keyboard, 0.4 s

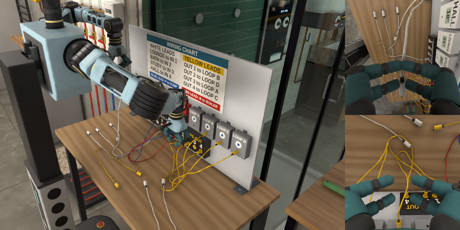R 25 680 975, 3 100 3, -62 -1 78, 25, tips 19 -20 109, 19 21 109, -19 20 109, -19 -20 109. L -264 491 1331, 3 100 -3, 87 -1 50, 0, tips 19 4 108, 19 -7 108, -19 -11 107, -19 11 107. Base. Camera 884, 0 49 87, 100 -1 0

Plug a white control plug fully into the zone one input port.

L> a3 r97 s2 q5
